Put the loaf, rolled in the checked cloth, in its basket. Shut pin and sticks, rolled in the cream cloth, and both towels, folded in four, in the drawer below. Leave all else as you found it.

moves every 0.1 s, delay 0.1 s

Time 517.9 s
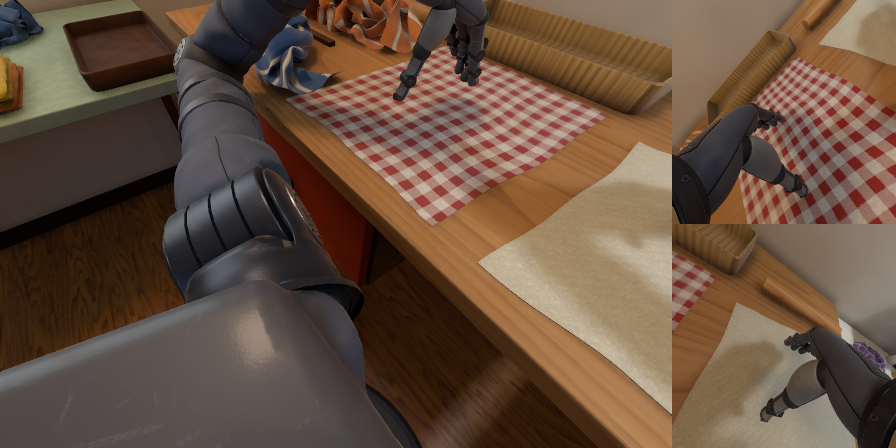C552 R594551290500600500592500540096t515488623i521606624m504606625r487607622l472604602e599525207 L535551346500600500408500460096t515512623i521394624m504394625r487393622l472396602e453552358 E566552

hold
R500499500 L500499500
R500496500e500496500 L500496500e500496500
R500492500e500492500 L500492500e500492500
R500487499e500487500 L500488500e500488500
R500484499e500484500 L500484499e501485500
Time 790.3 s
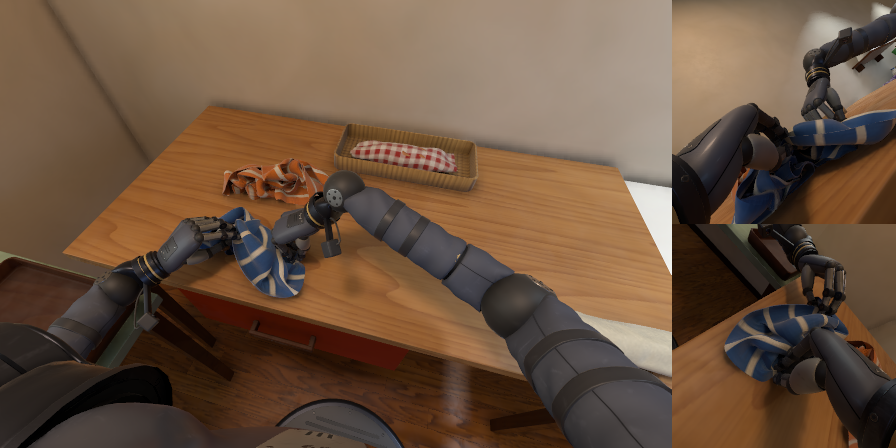C552 R477640331499600501400499503000t514537626i521550626m503550626r488548622l473549609e564600285 L445630335570550551459586471000t516454622i520441626m504444625r488448622l472447609e388609231 E515552

Ri499483492
hold
Rt503533485
hold
Le497497501
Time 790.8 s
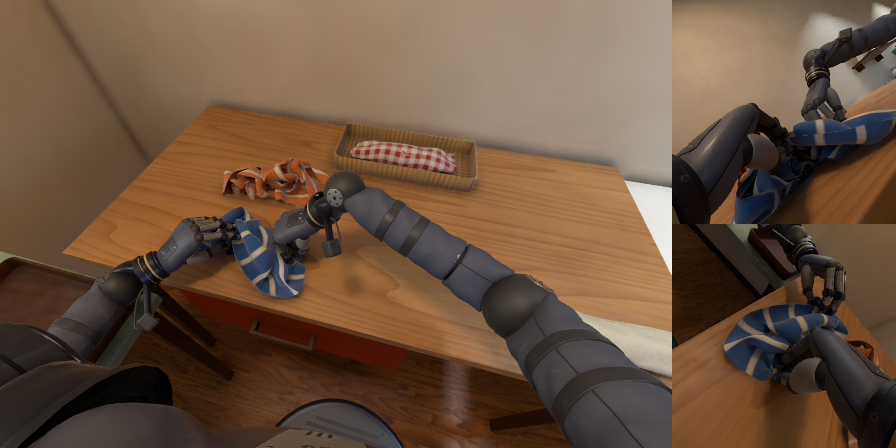C552 R477640331499600501400498503000t515538625i522552626m504551626r488548622l473549609e564600285 L445630335570550551459586471000t516454622i520441626m504444625r488448622l472447609e388609231 E515552

Le489489505
Le482482508
Le481479510
Le482479511
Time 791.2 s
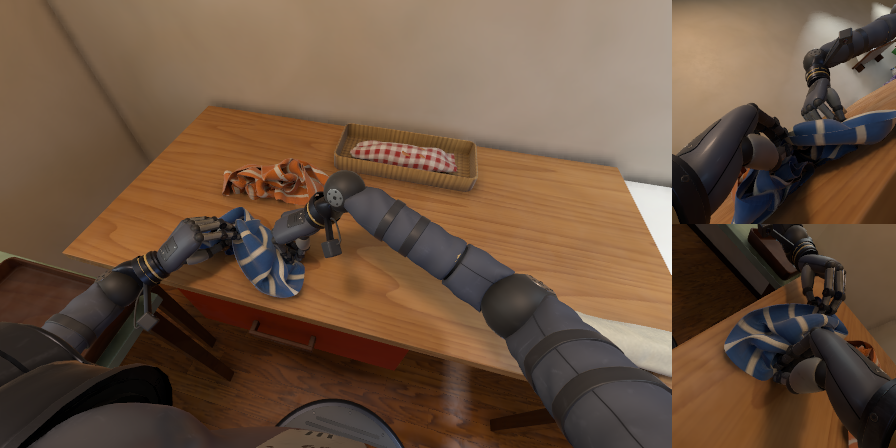C552 R477640331498600501400498503000t515538625i522552626m504551626r488548622l473549609e564600285 L445630335570550550459586471000t516454622i520441626m504444625r488448622l472447609e384605233 E515552

Le483479512
Le485480513
Le486480514
Le487479515
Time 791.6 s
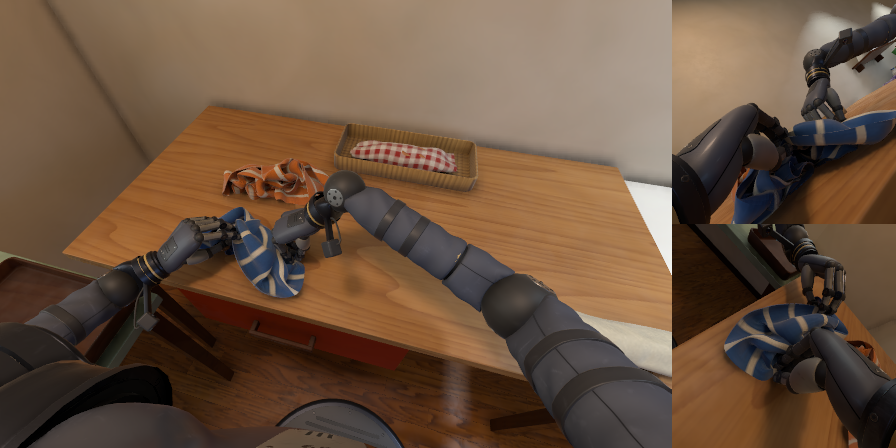C552 R477640331498600501400498503000t515538625i522552626m504551626r488548622l473549609e564600285 L445630335570550551459586471000t516454622i520441626m504444625r488448622l472447609e377596238 E515552

Le488479516
Le489479517
Le490479518
Le492480519
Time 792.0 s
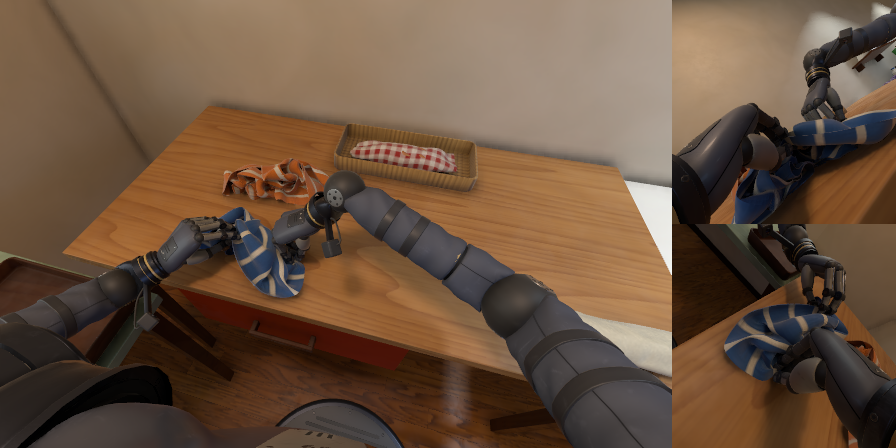C552 R477640331498600501400498503000t515538625i522552626m504551626r488548622l473549609e564600285 L445630335570550551459586471000t516454622i520441626m504444625r488448622l472447609e372588244 E515552

Le493480520
Le494480521
Le495479522
Le497481522
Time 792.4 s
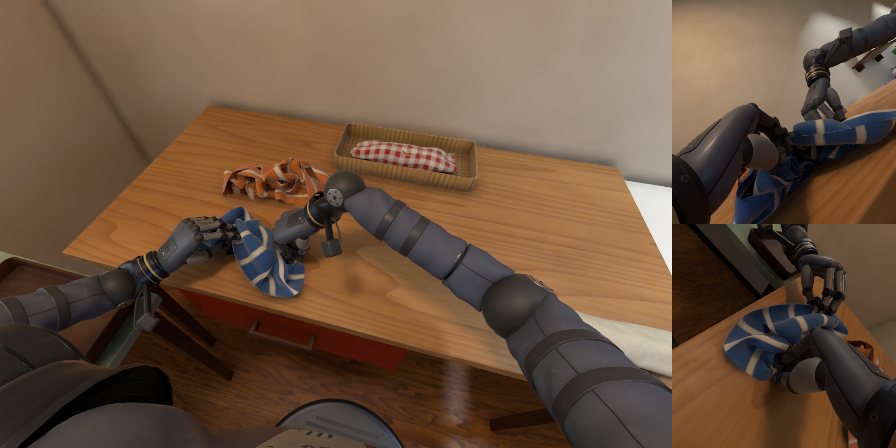C552 R477640331498600501400498503000t515538625i522552626m504551626r488548622l473549609e564600285 L445630335570550551459586471000t516454622i520441626m504444625r488448622l472447609e369579253 E515552

Le499484521
Le500486519
Le500486516
Le501489515
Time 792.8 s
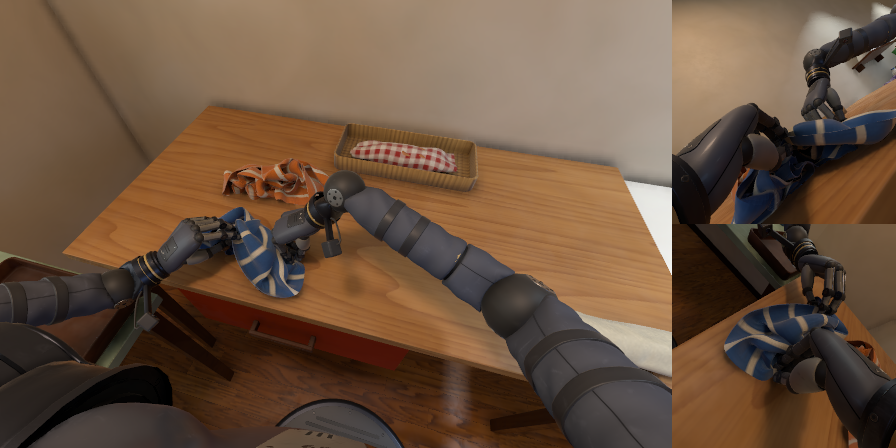C552 R477640331498600501400498503000t515538625i522552626m504551626r488548622l473549609e564600285 L445630335570550551459586471000t516454622i520441626m504444625r488448622l472447609e368571261 E515552

Le501491512
Le501493510
Le501493509
hold
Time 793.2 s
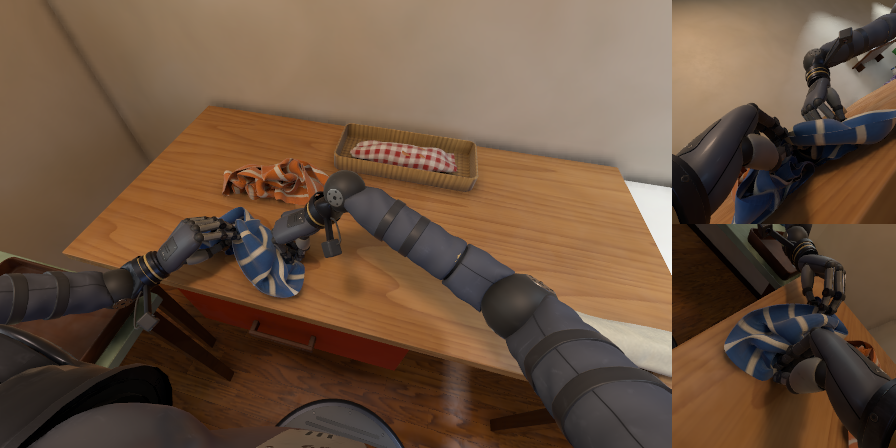C552 R477640331498600501400498503000t515538625i522552626m504551626r488548622l473549609e564600285 L445630335570550551459586471000t516454622i520441626m504444625r488448622l472447609e368567267 E515552

Le501497505
Le501496506
hold
Le501497505
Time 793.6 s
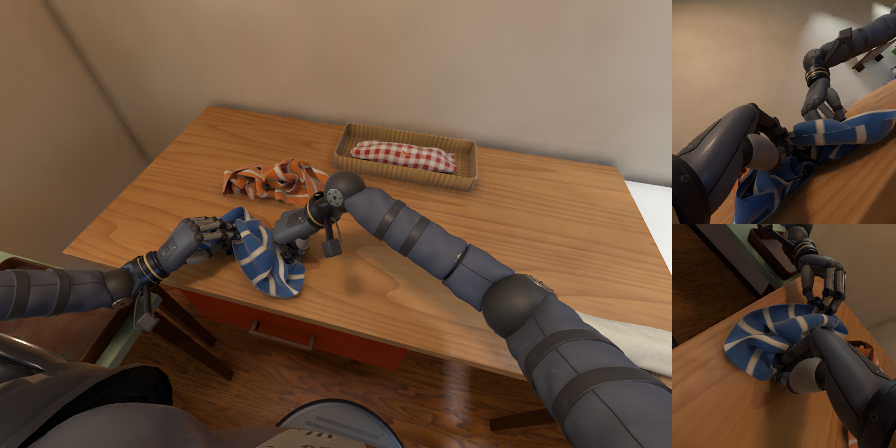C552 R477640331498600501400498503000t515538625i522552626m504551626r488548622l473549609e564600285 L445629335570550551459586471000t516454622i520441626m504444625r488448622l472447609e369565270 E515552

R500503499 L500499500
R501499499499501500500e504496502 L500493501499500500500
R502492498499503499500e508491504 L500488500498500501500
R503484497500505499500e511487506 L501480500498500502500
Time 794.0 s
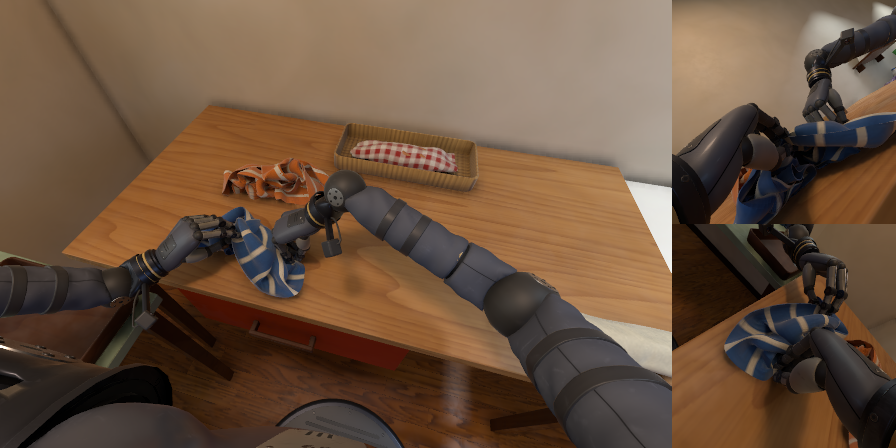C553 R477640330499600500400499504000t515539625i522552626m504551626r488548622l473549609e565599285 L445628334570551550459586470000t516454622i520441626m504444625r488448622l472447609e369563270 E515552

R505477497500506500500i497482492e512488505 L502474500498500503500
R506475497500507500500 L502472500498500504500
R507474497500507500500 L501472501498500504500
R508474497500508500500 L501473502497499503500e500473493
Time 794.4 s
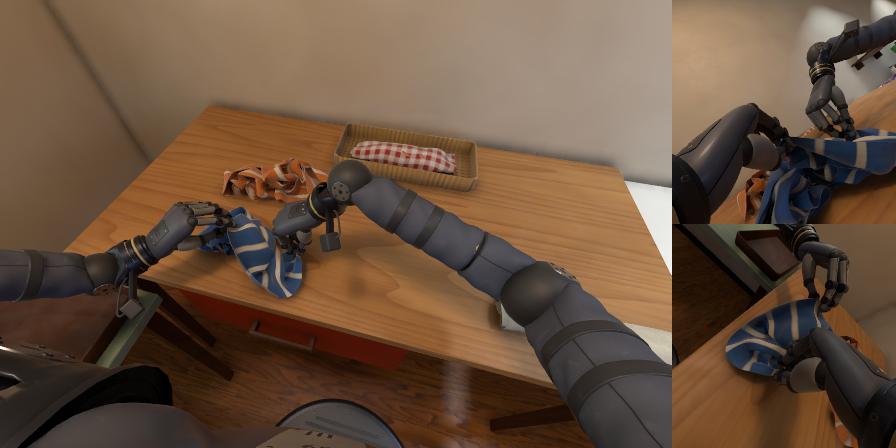C552 R479631329499600500401499513000t515540625i522552626m504550625r488548622l473549609e569595287 L445618335567556549455583468000t516454622i520441626m504444625r488448622l472447609e368552270 E515552

R510474498500508501500 L502474503497499503500
R511474497500509502500 L503474503497499503500
R512474498501509503500 L505475503497499503500
R514475498501509503500 L506477504497499504500
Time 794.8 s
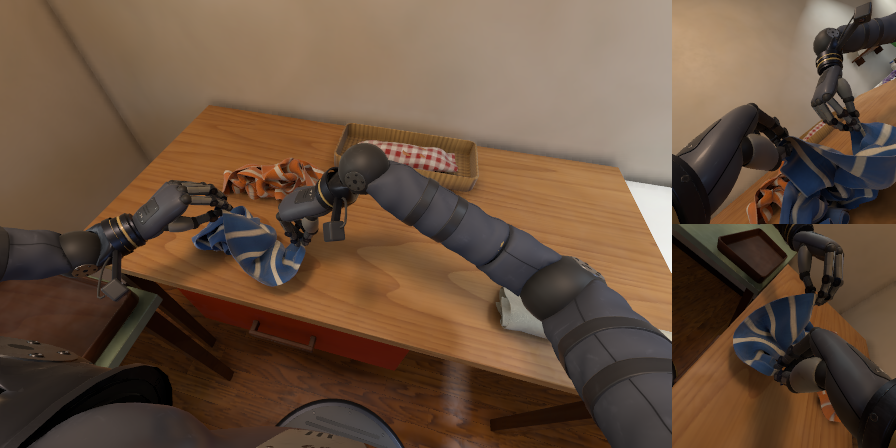C552 R483619328497600501403497526000t515540625i522552626m504550625r488548622l473549609e575592287 L446606336564561547451579463000t516454622i520441626m504444625r488448622l472447609e368540266 E515552

R515475498501509503500 L506477505498498504500
R515475498501509503500 L507477506498498503500
R516475497501509503500 L508478506497498503500
R517475498502509503500 L508478506497499504500
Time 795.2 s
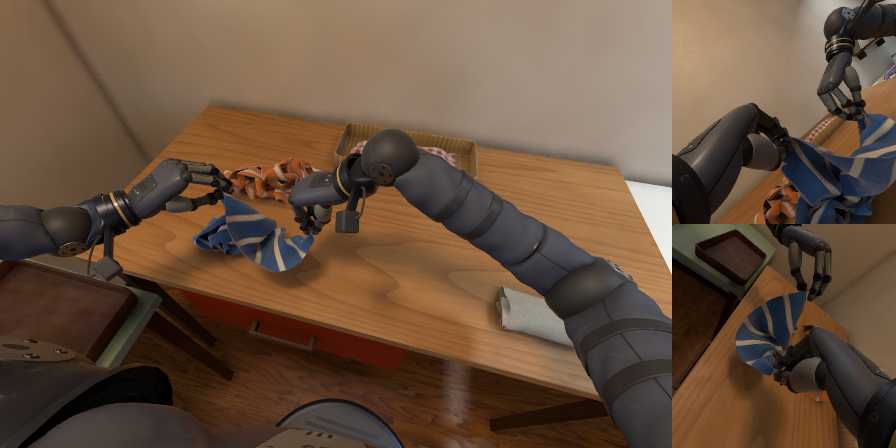C552 R490609327493600503408492538000t515540625i522552626m504550625r488548622l473549609e582590286 L449597338559566546448575459000t516454622i520441626m504444625r488448622l472447609e369532263 E515552

R518476498501509502500 L509478506497499504500
R518476498501509502500 L509479507498498503500
R518476498501509503500 L509480507498498503500
R518477499501509503500 L509480506497499504500
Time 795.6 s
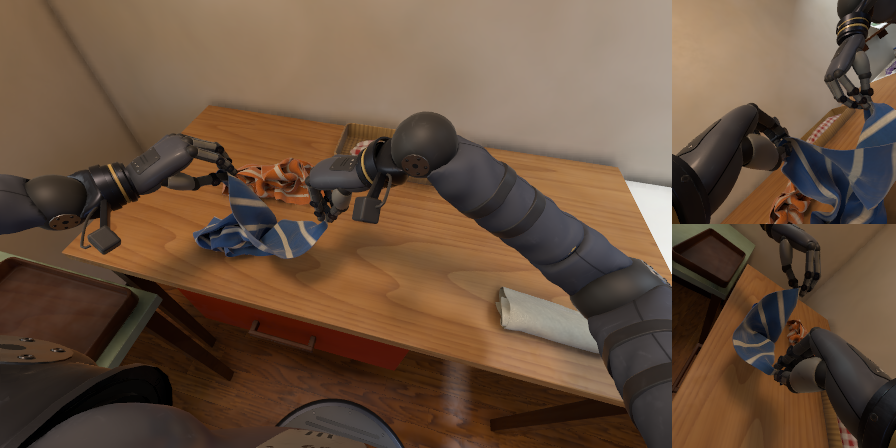C552 R497598327490599507414488550000t515540625i522553626m504550625r488548622l473549609e589588285 L452588341555571544445570455000t516454622i520441626m504444625r488448622l472447609e370527261 E515552

R518477499501509503500 L510479506497499504500
R518478498501509502500 L510480506497498503500
R518478498502509502500 L510481506498498503500
R518478499503509503500 L510481505498498502500
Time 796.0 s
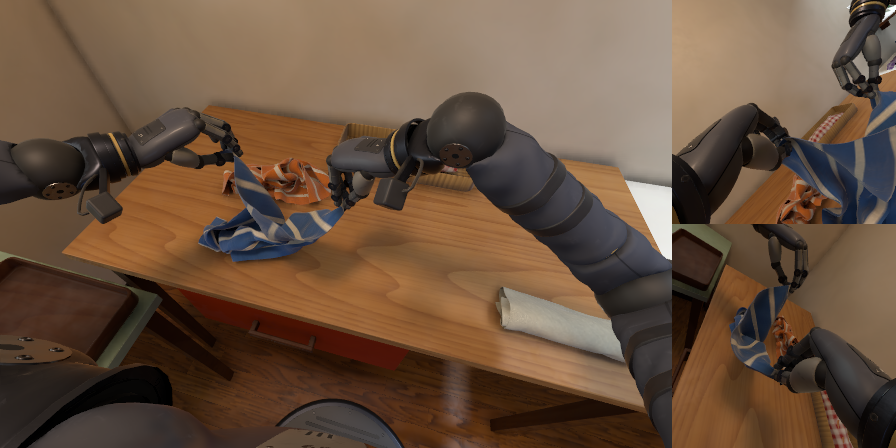C552 R504588326487599510422484561000t515540625i522553626m504550625r488548622l473549609e594585283 L456580343550576542443565450000t516454621i520441626m504444625r488448622l472447609e371524259 E515552

R518478501503508503500 L511481505498498502500
R519478502503508502500 L511480505
R520479502503508502500 L512480506499499502500
R520479503503508502500 L512481506498498502500e495522509
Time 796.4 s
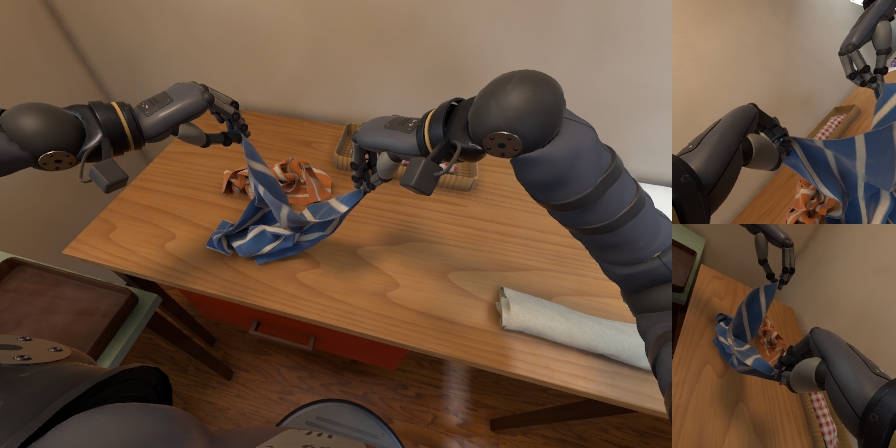C552 R512579327485597517431478569000t515540625i522553626m504550625r488548622l473549609e600582281 L461572346547578541442562448000t516454621i520441626m504444625r488448622l472447609e371525260 E515552

R520479504503508503500 L513482506e492535512
R520479505503508503500 L514481506499499501500e494541518
R520480505503508502500 L515482506499499502500e497554526
R521481505503507502500 L514484505499498502500e505576535
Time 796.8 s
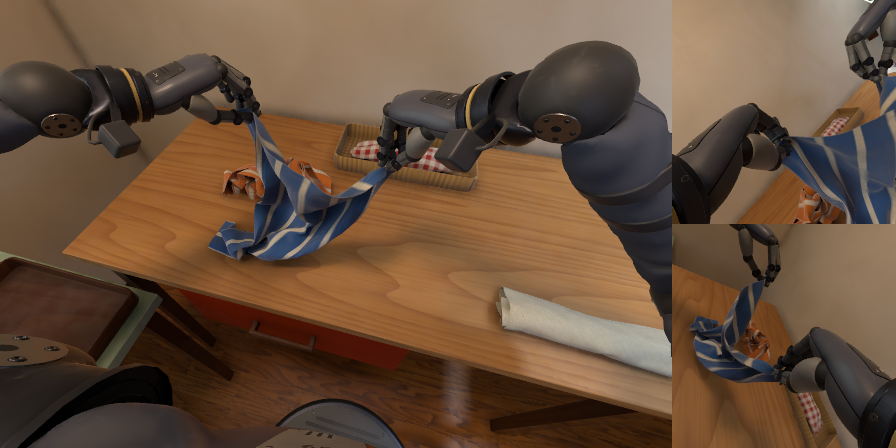C552 R521570329483596523441472576000t515540625i522553626m504550625r488548622l473549609e605578279 L466564348544580540441559445000t516454621i520441626m504444625r488448622l472447609e368537265 E515552

R521482505503507502500 L513485505498498501500e517583543
R521482505504508502500 L514485505498498501500e525563544
R522482504504508502500 L517484503499499502500e528535542
R523483503503508503500 L518486502499498503500i500517493
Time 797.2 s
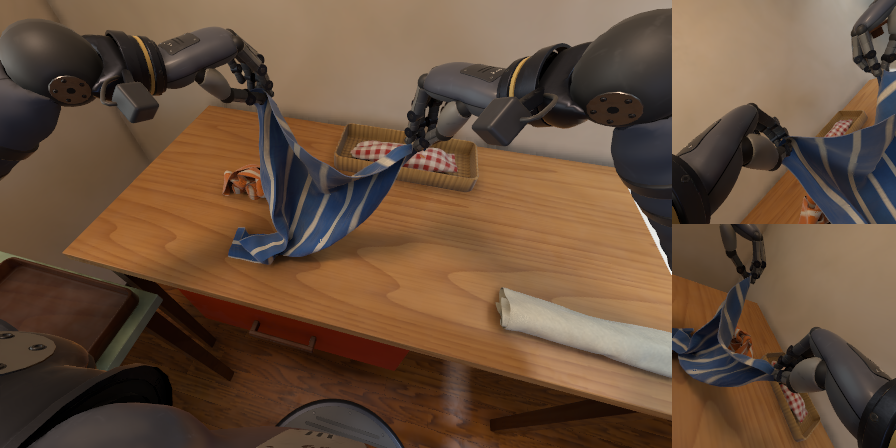C553 R530562331483594530451466580000t515540625i521553626m504550625r488548622l473549609e609575276 L472558350541582539442557442000t516454621i520441626m504444625r488448622l472447609e374568282 E515552

R524484502503508503500 L518487501498498502500
R523485501504508502500 L517488500498498502500
R523486501504508502500 L517488500
R523487500503507502500 L518489499499498501500
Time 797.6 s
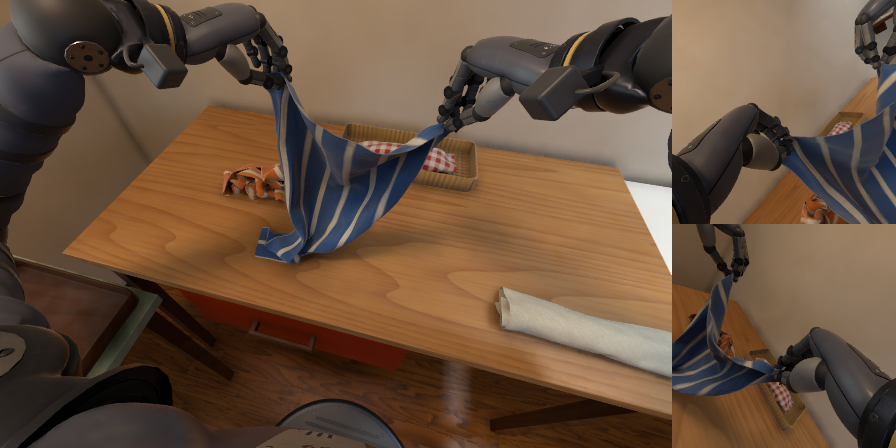C552 R540556332484592536461460583000t515540625i521553626m504550625r488548622l473549609e614573272 L479552351538584539441554440000t517453621i522441626m504444625r488448622l472447609e384573296 E515552

R525488499503507501500 L520490498499498501500
R526488499503507501500 L521490498499497501500
R526488498503507501500 L522490498499497501500
R526490498503507501500 L523491497499497501500
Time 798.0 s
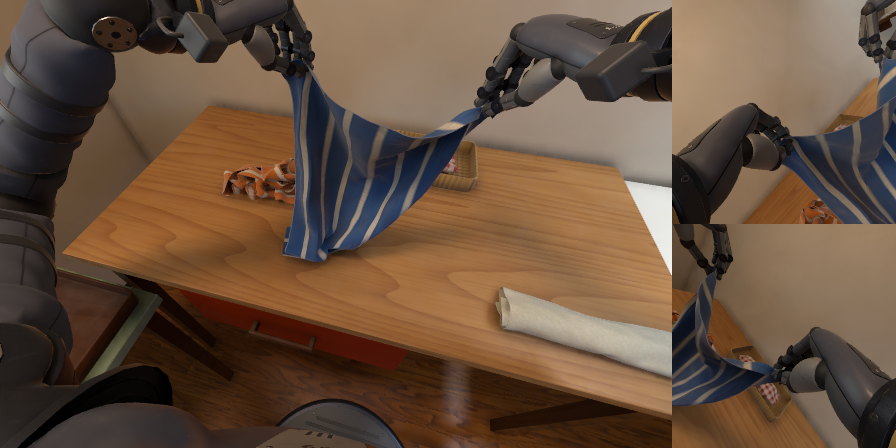C552 R550550333486590542471456585000t515540625i521553626m504550625r488548622l473549609e619572267 L488548350535585539443552437000t517453621i523441626m504444625r488448622l472447609e394572307 E515552

R526491498503507501500e512495484 L523493496
R526492497503507501500 L523494496500498500500
R524492497503506500500 L521494496500497500500
R519494497502504500500 L517495496
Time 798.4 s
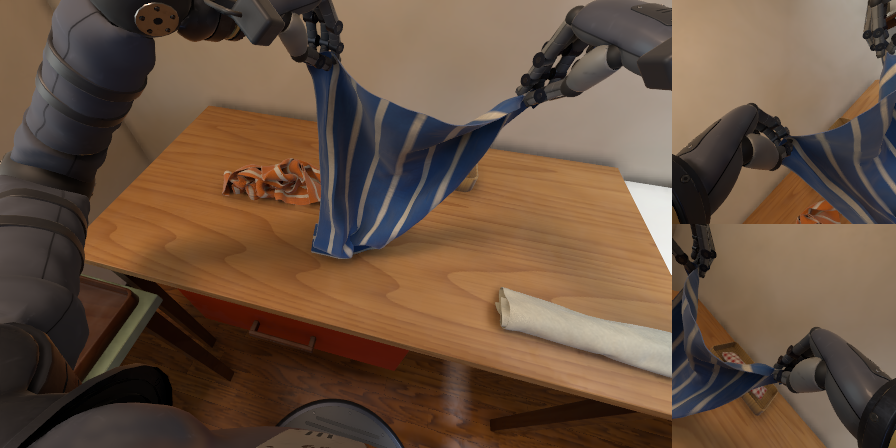C552 R562546332489587547481451585000t515540625i521553626m504550625r488548622l473549609e624570261 L498545349533586539445551434000t517453621i523441626m504444625r488448622l472447609e405569316 E515552

R513496498501503500500 L511497497499499500500
L505499499
L501500500500500500500
R499500500 L499500500
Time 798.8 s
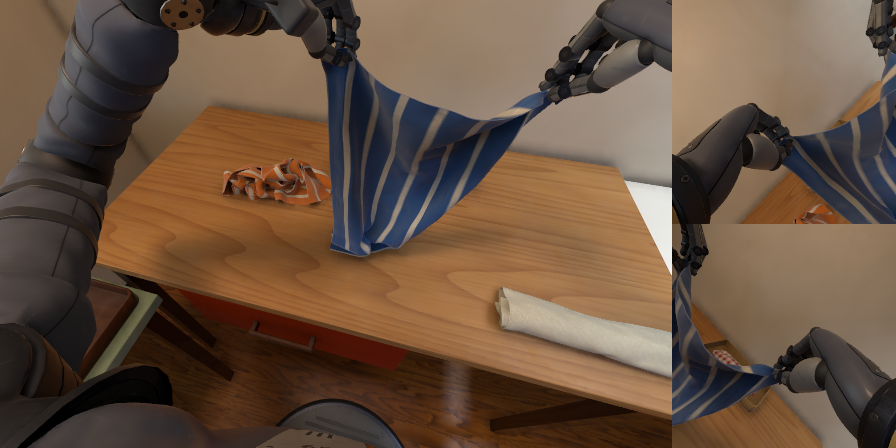C552 R566545331491587549484450585000t515540625i521553626m504550625r488548622l473549609e626570257 L502544348532586539446550433000t517453621i523441626m504444625r488448622l472447609e411567319 E515552

hold
hold
hold
hold
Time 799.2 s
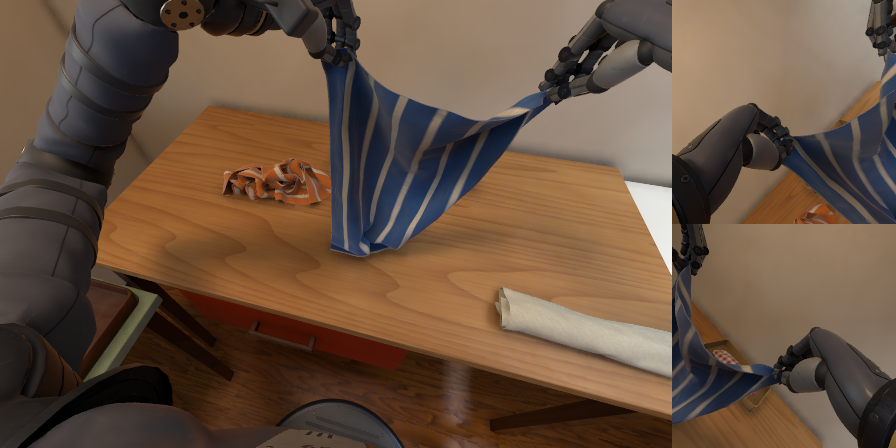C552 R566545331491587549484450585000t515540625i521553626m504550625r488548622l473549609e626570257 L502544348532586539446550433000t517453621i523441626m504444625r488448622l472447609e411567319 E515552

hold
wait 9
R501494500501500501500 L500495500501500500500
R502487500502501501500 L500488500502499499500
R504480500504502501500 L500481500503498498500
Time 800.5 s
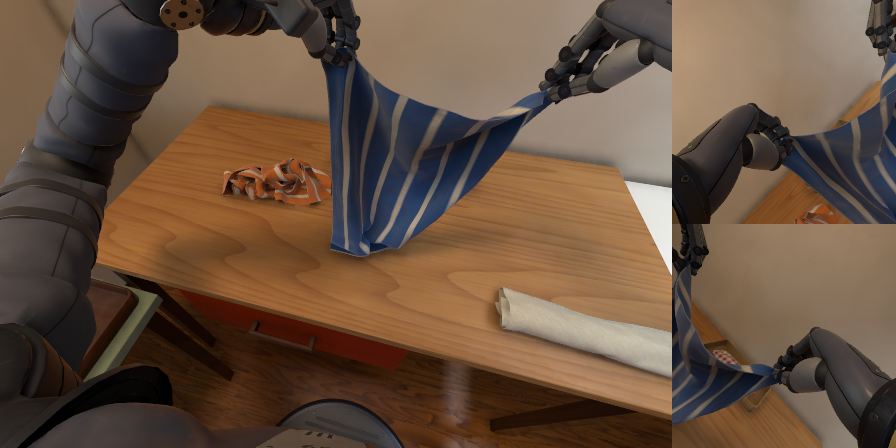C553 R566544331490587549484450585000t515540625i521553626m504550625r488548622l473549609e626570257 L502543348532586539445551433000t517453621i523441626m504444625r488448622l472447609e412567319 E515552

R505475500506502501500 L501476501504498497500
R505471502507502501500 L502472503505498496500
R506470504506502501500 L502471506505498496500
R506471506506502501500 L502473507505498496500
